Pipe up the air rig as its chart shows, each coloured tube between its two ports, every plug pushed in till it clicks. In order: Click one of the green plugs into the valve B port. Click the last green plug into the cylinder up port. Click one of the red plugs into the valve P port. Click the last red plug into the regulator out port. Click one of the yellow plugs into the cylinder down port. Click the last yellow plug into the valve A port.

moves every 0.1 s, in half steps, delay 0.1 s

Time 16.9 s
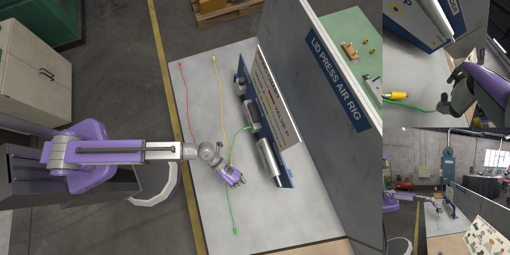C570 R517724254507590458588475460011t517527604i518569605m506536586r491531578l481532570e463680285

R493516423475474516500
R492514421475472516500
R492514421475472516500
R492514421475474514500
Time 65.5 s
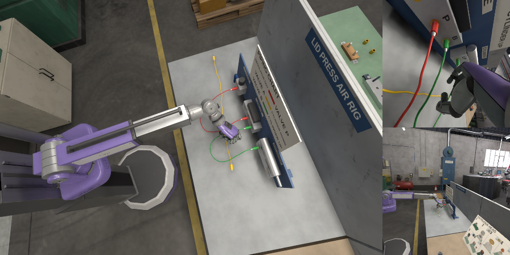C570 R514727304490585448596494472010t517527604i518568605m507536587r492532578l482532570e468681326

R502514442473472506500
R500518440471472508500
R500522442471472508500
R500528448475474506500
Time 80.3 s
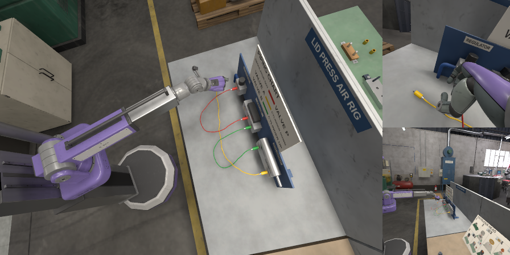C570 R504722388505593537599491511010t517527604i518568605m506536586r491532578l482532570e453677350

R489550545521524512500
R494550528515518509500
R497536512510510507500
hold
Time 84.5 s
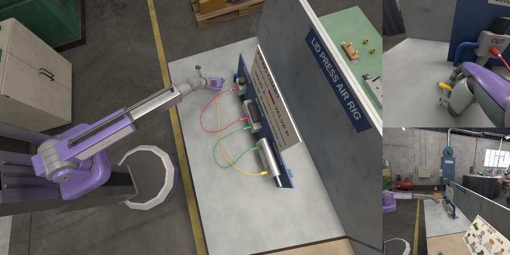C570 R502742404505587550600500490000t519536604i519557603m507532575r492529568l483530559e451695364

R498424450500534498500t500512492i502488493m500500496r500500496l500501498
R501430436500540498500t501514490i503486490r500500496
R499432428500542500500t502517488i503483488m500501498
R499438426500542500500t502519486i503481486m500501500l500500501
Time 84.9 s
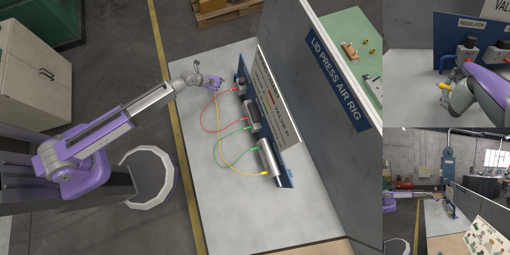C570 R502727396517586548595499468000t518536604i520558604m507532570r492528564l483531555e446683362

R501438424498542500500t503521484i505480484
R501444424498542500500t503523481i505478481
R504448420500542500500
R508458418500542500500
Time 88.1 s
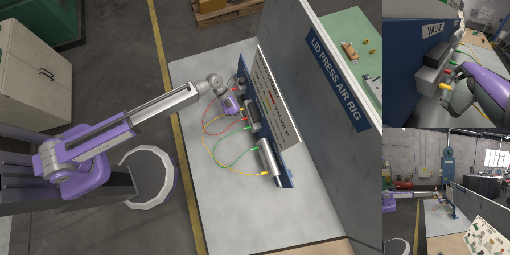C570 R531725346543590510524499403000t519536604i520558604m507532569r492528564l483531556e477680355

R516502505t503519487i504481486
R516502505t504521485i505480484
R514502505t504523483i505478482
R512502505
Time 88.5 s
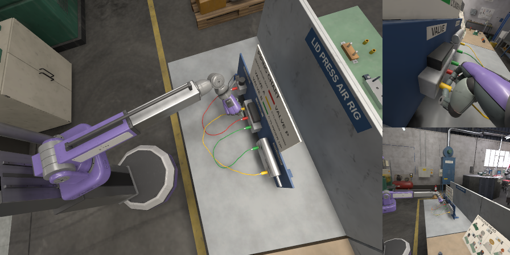C570 R532725347543589510524499403000t518537604i519558603m507532570r492528564l483531556e479680356

R512502505
Rt503523483
hold
hold
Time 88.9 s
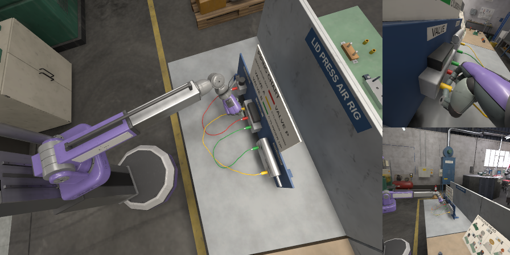C570 R533725347544589510524499403000t517537604i519558603m507532570r492528564l483531556e479680356

hold
R502502502
R496502500t504518488i504483488
R496500500500500502500t501507496i501494496r500500499
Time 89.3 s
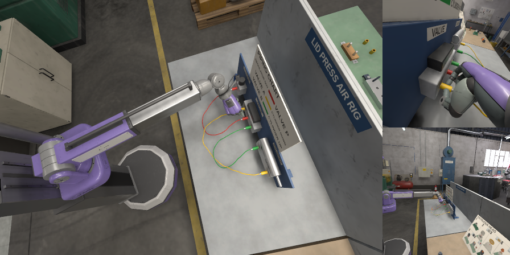C570 R533725347544589510524499403000t517537604i519558603m507532570r492528564l483531556e479680356

Rt499500500i500501500r500500501l500499500
R500500500t499499500r499500500l500500499
Rr500500499l500501500
Rt499498500i500499500r500500499l500501500
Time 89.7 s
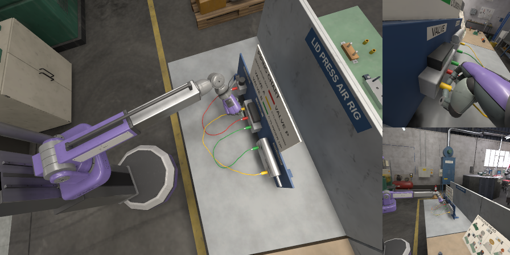C570 R532725347543590510524500403000t517536604i519561603m507532570r492528564l483531555e479679356

R498496500t499497500i499502500l500500501
R492490497t499493499i499506501m500501505r500500503l500499504
R482480495t500490501i498511502m500501507r500499505l500500508
R467464490t500490500i498512501m499502511r500502509l500501510
R453454487t500491501i499510500r500501506l500501506
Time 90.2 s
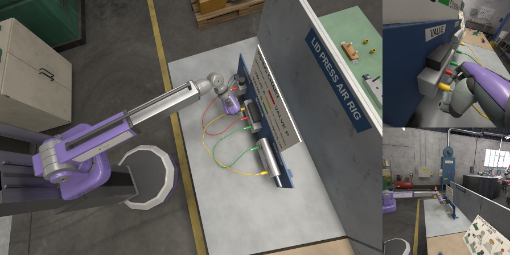C570 R531723347543590510524500403007t516528604i518567604m507533574r492528567l483531559e477678355

R439450484t500495501i499505500m499503508
R431448483m500502505r499501503l500501502
R425448481l500501502
R425452481m500501502r500501503l500501502
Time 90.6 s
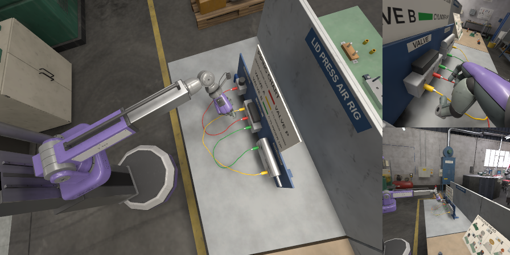C570 R520714344543590510524500403021t516520605i516576605m506536585r492529574l482532565e466670352

R437458483r500501502l500501502
R453468487r500501502l500500504
R474482492
Rl500500501
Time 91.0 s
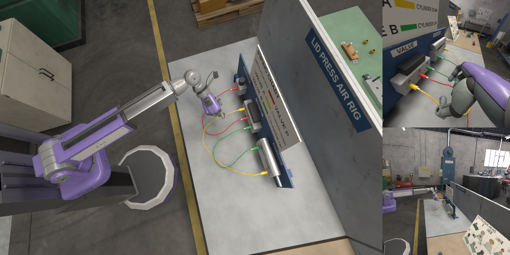C570 R507705341543590510524500403022t516520606i516576605m506536586r492531577l482533568e453663349

Rl500500501
hold
hold
hold
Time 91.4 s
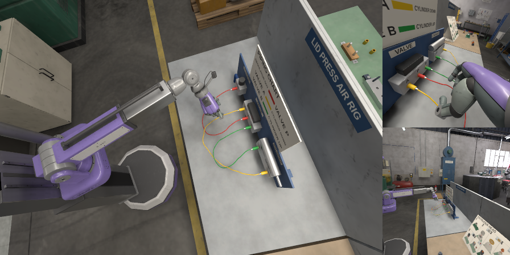C570 R506705341543590510524499403022t516520606i516577605m506536586r491531578l482532570e453662349

hold
hold
hold
hold
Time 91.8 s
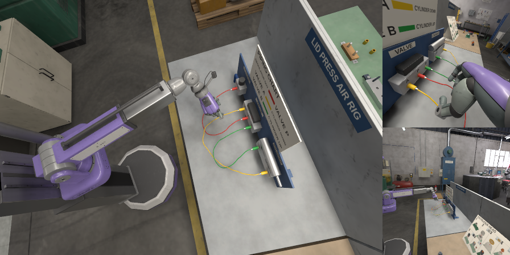C570 R506705341543590510524499403022t516520606i516577605m506536586r491531578l482532570e453662349

hold
hold
hold
hold
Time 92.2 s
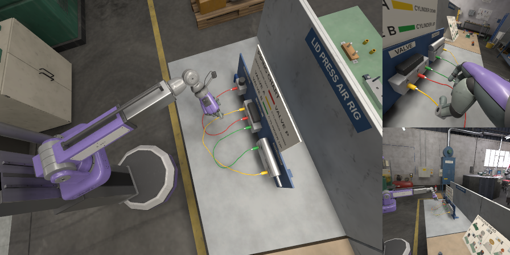C570 R506705341543590510524499403022t516520606i516577605m506536586r491531578l482532570e453662349

done
